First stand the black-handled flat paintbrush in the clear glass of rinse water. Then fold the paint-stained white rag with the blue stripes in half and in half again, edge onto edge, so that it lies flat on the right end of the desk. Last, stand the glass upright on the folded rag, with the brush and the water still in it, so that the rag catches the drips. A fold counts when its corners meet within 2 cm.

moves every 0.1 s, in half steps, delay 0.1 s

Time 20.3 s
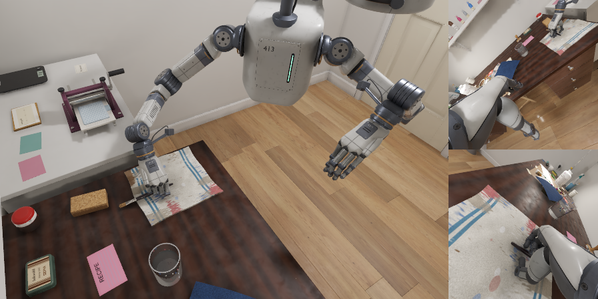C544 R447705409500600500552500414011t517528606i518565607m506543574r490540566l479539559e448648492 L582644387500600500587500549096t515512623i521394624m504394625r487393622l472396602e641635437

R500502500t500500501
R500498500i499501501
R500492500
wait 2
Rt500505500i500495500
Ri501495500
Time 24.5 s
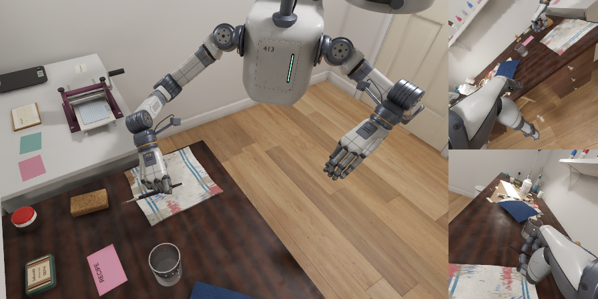C544 R461674385529595486514481403000t517535606i519553608m506545563r490542556l478542551e450647479 L582644387500600500587500549096t515512623i521394624m504394625r487393622l472396602e641635437

R520456441493528475500
R516456443493528475500
R515456443492528477500
R513458444492526477500
R511460445492526477500
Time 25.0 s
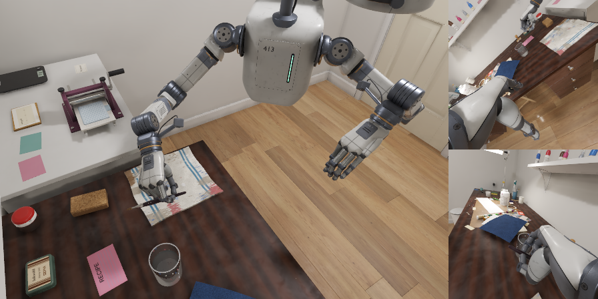C544 R467662368544585470483475405000t517535606i519553608m506545563r490542556l478542551e455647469 L582644387500600500587500549096t515512623i521394624m504394625r487393622l472396602e641635437

R507464447494528476500
R505464447493528475500
R503466451492528477500
R501468452492528477500
R500472454492528477500
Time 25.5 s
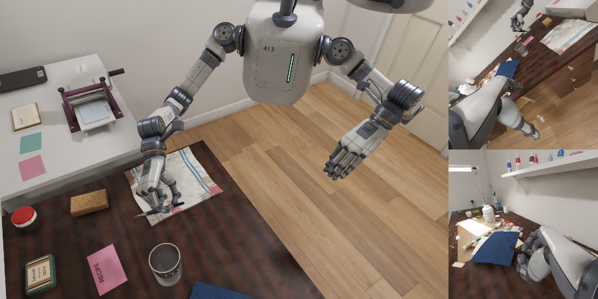C544 R469650351552570451451477416000t517535606i519553608m506545563r490542556l478542551e464647458 L582644387500600500587500549096t515512623i521394624m504394625r487393622l472396602e641635437

R498474455491528475500
R497476458493528475500
R495478459494528476500t500506497i502492494r500501500
R496482460492528477500
R495484463492528477500
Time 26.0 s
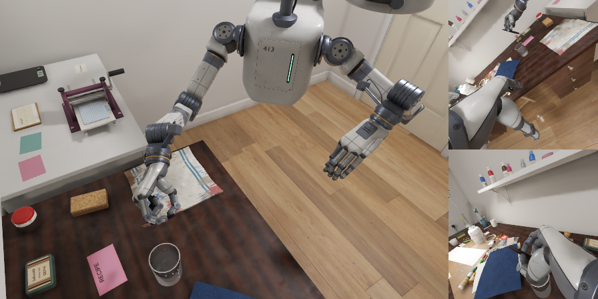C544 R468643339551554433427486433000t517535606i520553608m506545563r490543556l478542551e473645449 L582644387500600500587500549096t515512623i521394624m504394625r487393622l472396602e641635437

R493486464493528475500e520482476
R491488465493528475500e508476479
R489490465494528476500e516476476
R494492472494522481500e525484476
R496492482496516486500
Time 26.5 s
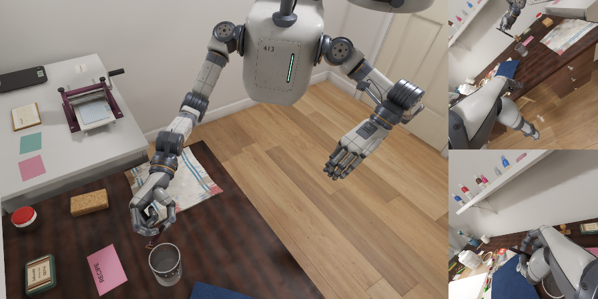C544 R466639328542539418411501455000t517535606i521553608m506545563r490543556l478542551e478640443 L582644387500600500587500549096t515512623i521394624m504394625r487393622l472396602e641635437

R498496490
R498498496499502498500
hold
hold
R501508502500510500500
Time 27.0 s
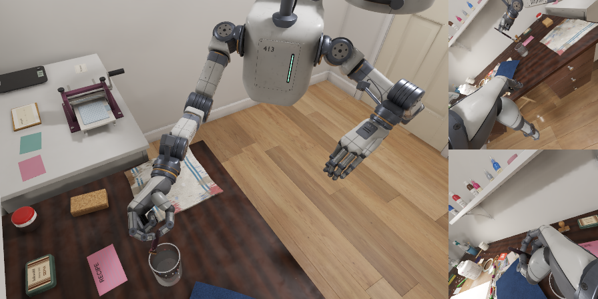C544 R465638326539536415409505459000t517535606i521553608m506545563r490543556l478542551e480639441 L582644387500600500587500549096t515512623i521394624m504394625r487393622l472396602e641635436

R501516502500520500500
R501528502502526499500
R499538503502528499500
R500556504501520502500t501506498
R499570503
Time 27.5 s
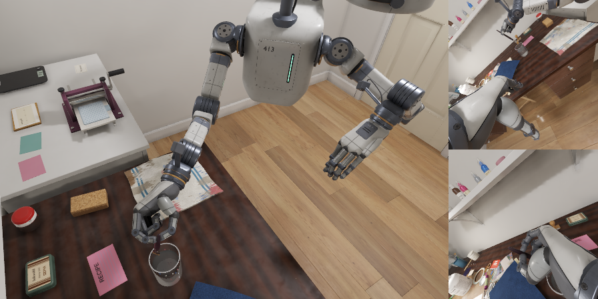C544 R465644327524537410403505477000t517535606i521553608m506545563r490543556l478542551e487642441 L582644387500600500587500549096t515512623i521394624m504394625r487393622l472396602e641635436

R497578503500502500500
R497574503
R499562503
R501546502
R501534502
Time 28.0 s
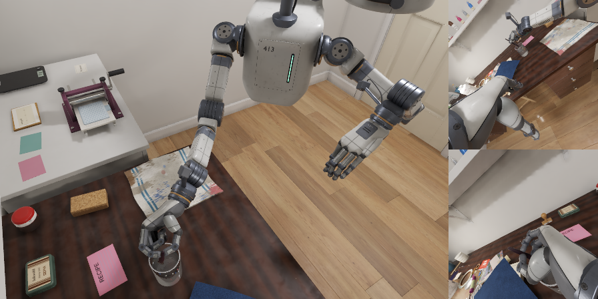C544 R464664327520536409402505480000t517535606i521553608m506545563r490543556l478542551e490645443 L582644387500600500587500549096t515512623i521394624m504394625r487393622l472396602e641635437

R500528500e495494498
R500516500
hold
hold
hold
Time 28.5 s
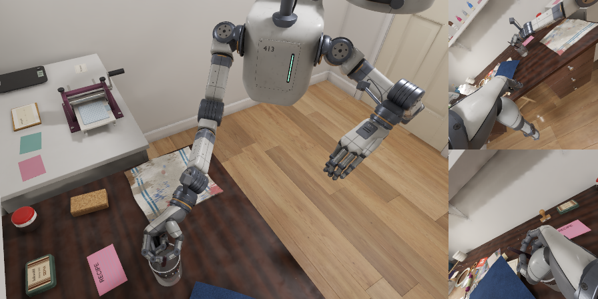C544 R465668328520536409402504480000t517535606i521553608m506545563r490543556l478542551e490645442 L582644387500600500587500549096t515512623i521394624m504394625r487393622l472396602e641635437

Rt501503499i499495497
Rt499500500i500499500
Rt500498500i501502500
Rt500495501i501504500
Rt499489500i500514499m500499503r500499502l500499501
Rt499489500i497517499m500499507r500500504l501498505
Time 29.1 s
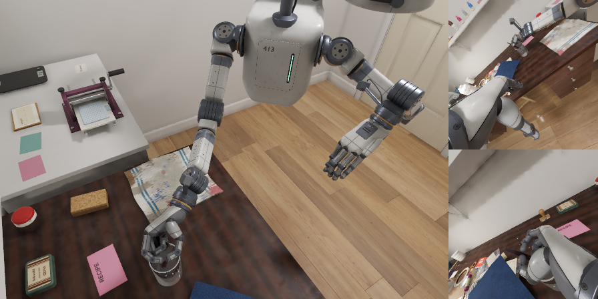C544 R464669328520537409402505480004t517532607i522556608m506545563r490543556l478542551e490645442 L582644387500600500587500549096t515512623i521394624m504394625r487393622l472396602e641635437

Rt500493501i498513500m500498508r500499505l500499503
Rt500498500i497506500m500499507r500497505l501498506
Ri497501500m500500505r500497504
Rr500498503
R496492511t498490504i497511505r500500502l500500502
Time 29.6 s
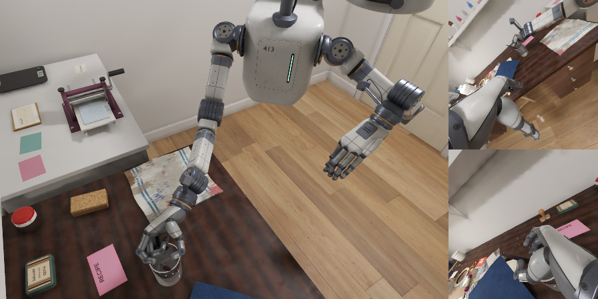C544 R464669328520537409402505480019t517523607i517571608m506543573r490540563l479539558e490645442 L582644387500600500587500549096t515512623i521394624m504394625r487393622l472396602e641635437

R491478530t499486512i498519517r500500502
R487470549502496504500t499482516
R487466565504488509500i500509509r500500502e448548566
R489470566508480514500e431534567
R495482553510476518500e433514556
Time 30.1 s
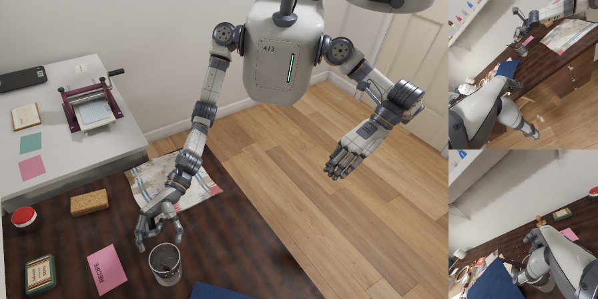C544 R461662340523540411403501475047t516504623i515590624m506544574r490540566l478539559e483655453 L582644387500600500587500549096t515512623i521394624m504394625r487393622l472396602e641635437

R496490541510474522500
R494494535510472522500
R494494535511474519500
R496494535511474519500
R495496533511474519500
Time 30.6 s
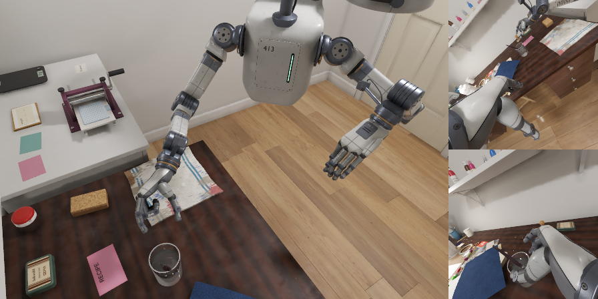C544 R460660353535555425415485449048t515504623i515590624m506544574r490540566l478539559e463653468 L582644387500600500587500549096t515512623i521394624m504394625r487393622l472396602e641635437

R495494533511474519500
R496494535511474519500
R497496534511474519500
R497496532511474519500
R495494533511474519500
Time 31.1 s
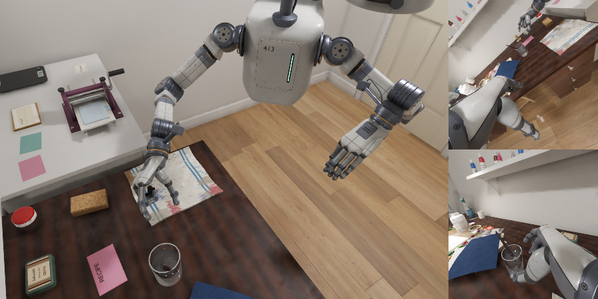C544 R459660362540570441434477429048t515504623i515590624m506544574r490540566l478539559e449644476 L582644387500600500587500549096t515512623i521394624m504394625r487393622l472396602e641635437

R496494535511474519500
R496496535509474520500
R497496534509474520500
R498496531511476519500
R499496527510478518500
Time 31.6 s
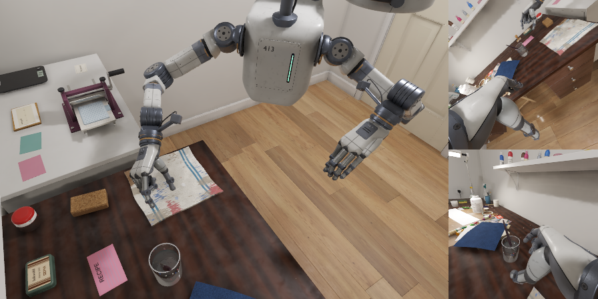C544 R458659372539581456456474414048t515504623i515590624m506544574r490540566l478539559e443635481 L582644387500600500587500549096t515512623i521394624m504394625r487393622l472396602e641635437

R499498522508482514500
R498498516506488508500
hold
hold
hold
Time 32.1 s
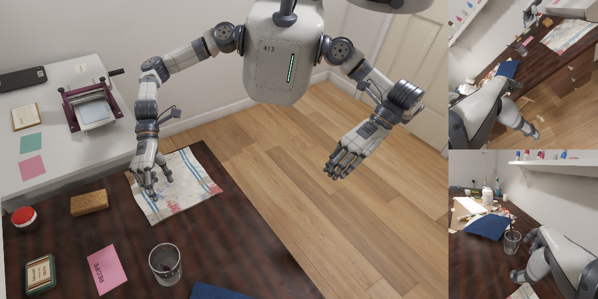C544 R458659376536586464468475408048t515504623i515590624m506544574r490540566l478539559e440631483 L582644387500600500587500549096t515512623i521394624m504394625r487393622l472396602e641635437

Ri500501500m500500501
Rt500496501i501505501m500501512r500499505l501500501
Rt500491501i503510501m498512533r499501524l502498515
Rt500486500i505514500m498541547r498527550l499509538
Rt500488499i505508500m498555539r498558550l493541547
Ri503506499m500546519r499560531l491562530
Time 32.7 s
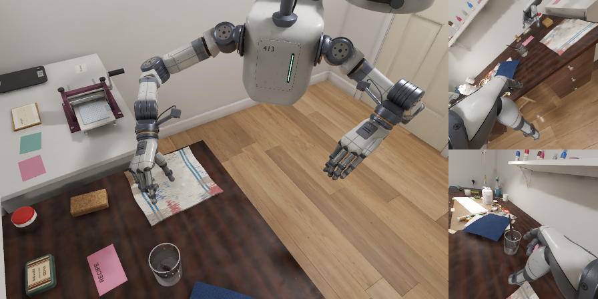C544 R458659376536586464468475408085t515490624i520604625m504576622r488561615l478547597e440631483 L582644387500600500587500549096t515512623i521394624m504394625r487393622l472396602e641635437

Rm500529503r499544507l494555507
Rm500513500r500517498l498528495
Rm500507500r500509498l501509496
R494504507500496504500t500511501i500488501m500488500r500490499l501485505
R483512521501488508500m500489499l501495503
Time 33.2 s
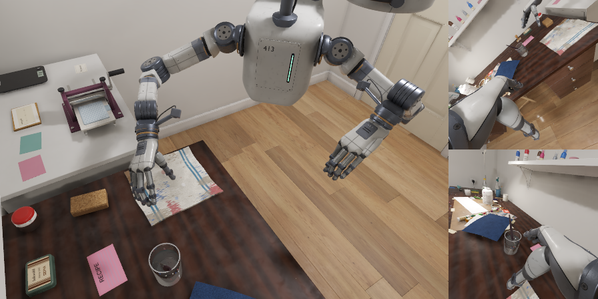C544 R458659376536586464469475408096t515488623i521606624m504606626r488605622l472601604e440631483 L582644387500600500587500549096t515512623i521394624m504394625r487393622l472396602e641635437

R470522537505482511500t500515501i500486501m500489500r500488500l500495502
R462530547507476516500t500512500i500489500m500488500r500488500l500491501
R455532552508472518500t499512500i500488500m500488500r500488500l501488502
R454534555508470518500t500512500i500489500m500488500r500488500l500488500
R457532556506470519500t500511500i500489500m500488500r500489500l500497499
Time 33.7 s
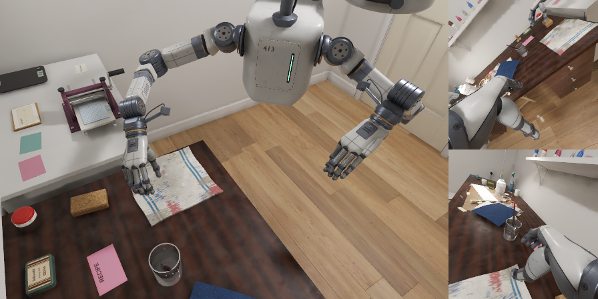C544 R448666388530592476492478403061t515509624i521584626m504584625r488584622l473583610e438628490 L582644387500600500587500549096t515512623i521394624m504394625r487393622l472396602e641635437

R457532556506470519500t500501500i500499500m500499500r500495500l500498500
R455534557509468520500t500505499i500497499m500498499r500496500l500497500
R455536557509470520500t500503500i500497500m500497500
R452538560506470519500
R451540563508470518500i500499500m500499500
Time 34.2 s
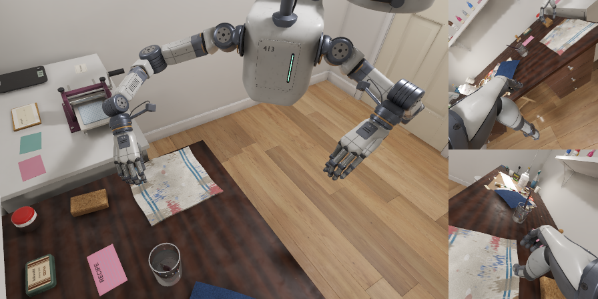C544 R433677406517598490526486404043t515518624i521575625m504576625r488575622l472577609e437626496 L582644387500600500587500549096t515512623i521394624m504394625r487393622l472396602e641635437

R449542564509470520500t500508499i500496499m500498499
R448544566509470520500t500501500i500499500m500499500
R453542562507472516500
R464532546504478514500
R476522530504486509500
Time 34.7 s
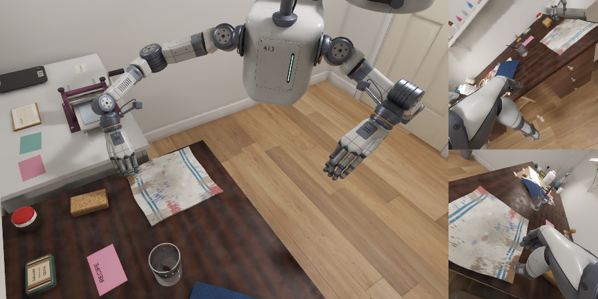C544 R421687422503600499549497413039t515520624i521574625m504574625r488575622l472577609e437627498 L582644387500600500587500549096t515512623i521394624m504394625r487393622l472396602e641635437

R490508513
hold
hold
hold
R501524497e501504493
R501546497
